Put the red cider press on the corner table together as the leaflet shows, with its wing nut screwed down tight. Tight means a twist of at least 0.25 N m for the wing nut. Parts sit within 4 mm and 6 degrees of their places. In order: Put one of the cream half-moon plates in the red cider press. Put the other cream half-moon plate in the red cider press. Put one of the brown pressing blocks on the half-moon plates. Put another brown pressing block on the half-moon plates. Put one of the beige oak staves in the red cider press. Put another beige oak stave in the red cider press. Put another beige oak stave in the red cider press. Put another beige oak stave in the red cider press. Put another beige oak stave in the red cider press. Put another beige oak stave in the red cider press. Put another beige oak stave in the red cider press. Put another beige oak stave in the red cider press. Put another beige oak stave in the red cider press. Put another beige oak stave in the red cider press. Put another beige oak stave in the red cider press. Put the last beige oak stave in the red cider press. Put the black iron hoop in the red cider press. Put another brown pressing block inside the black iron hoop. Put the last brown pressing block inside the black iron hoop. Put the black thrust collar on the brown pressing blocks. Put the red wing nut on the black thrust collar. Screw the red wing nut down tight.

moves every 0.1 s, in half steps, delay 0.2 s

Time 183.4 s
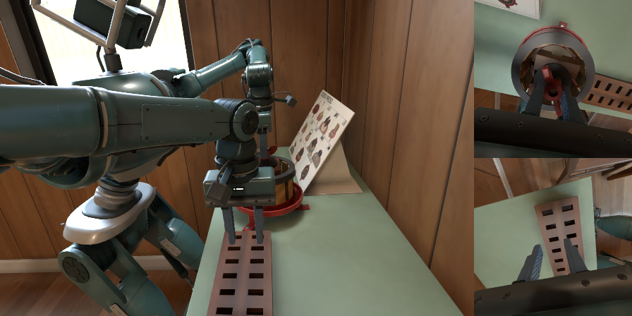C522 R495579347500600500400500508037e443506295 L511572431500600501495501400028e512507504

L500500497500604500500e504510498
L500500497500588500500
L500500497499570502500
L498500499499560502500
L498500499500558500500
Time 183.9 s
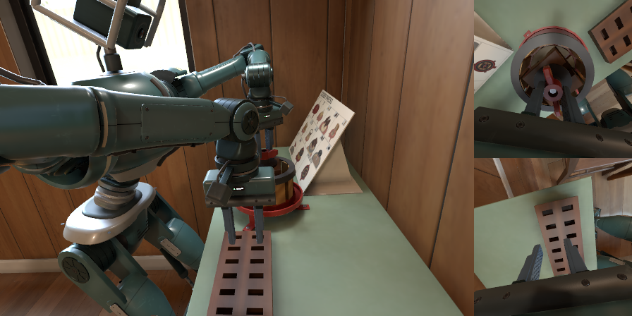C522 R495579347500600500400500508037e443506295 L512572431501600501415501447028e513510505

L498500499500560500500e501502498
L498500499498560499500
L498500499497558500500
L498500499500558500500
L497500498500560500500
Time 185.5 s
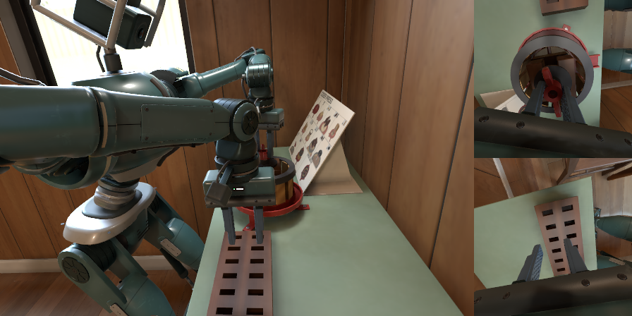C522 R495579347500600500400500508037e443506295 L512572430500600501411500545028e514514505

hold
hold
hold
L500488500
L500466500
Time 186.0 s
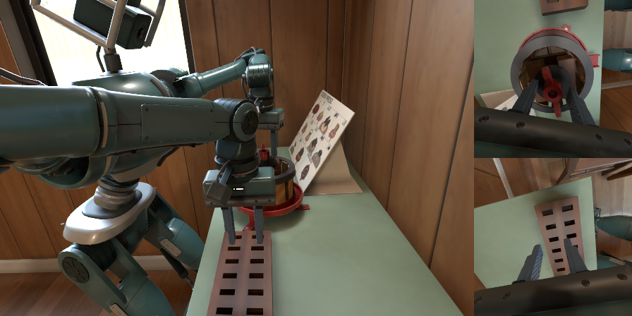C522 R495579347500600500400500508037e443506295 L512572430500600501411500545050e514514505

L496450509
L489446526
L480448549
L468454573
L462458588
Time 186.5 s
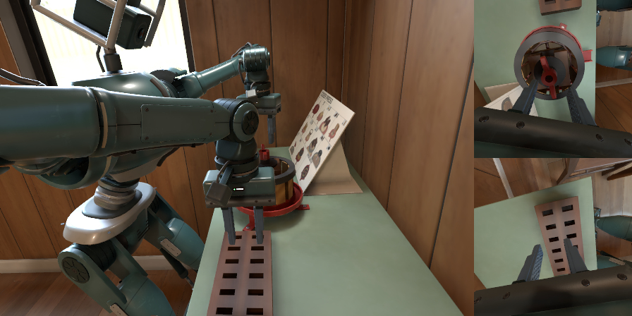C522 R495579347500600500400500508037e443506295 L510561434500600500411500545050e512511507

L462460593
L465464585
L469470571
L476478552
L485484536
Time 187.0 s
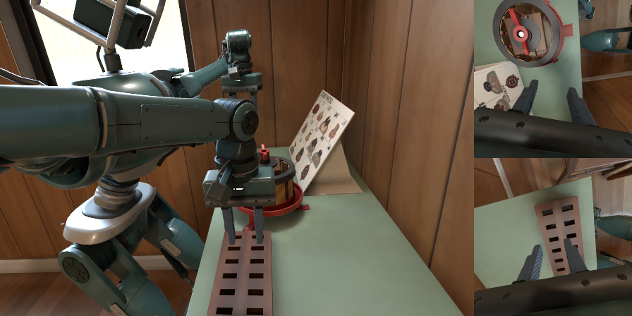C522 R495579347500600500400500508037e443506295 L500550457501600500411501545050e497512529

L491492520
Le493496503
hold
hold
hold
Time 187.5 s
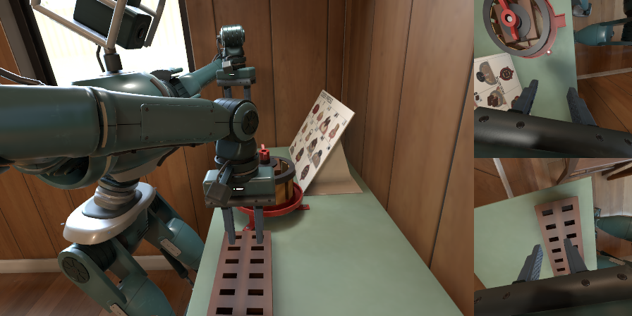C522 R495579347500600500400500508037e443506295 L496547464500600500411500545050e489514535

L502500501
hold
hold
hold
hold
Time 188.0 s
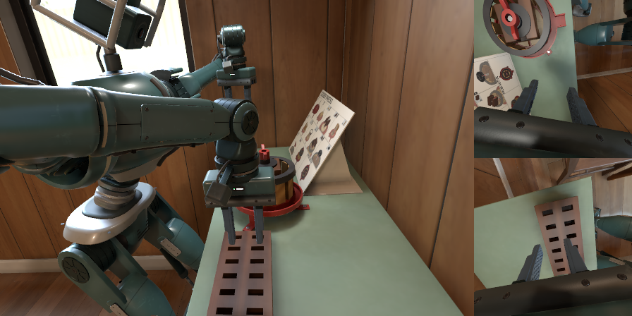C522 R495579347500600500400500508037e443506295 L497547464500600500411500545050e489513535

hold
hold
hold
hold
hold
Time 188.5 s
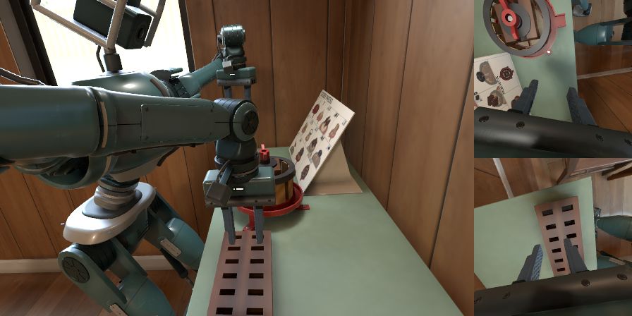C522 R495579347500600500400500508037e443506295 L497547464500600500411500545050e489513535

done
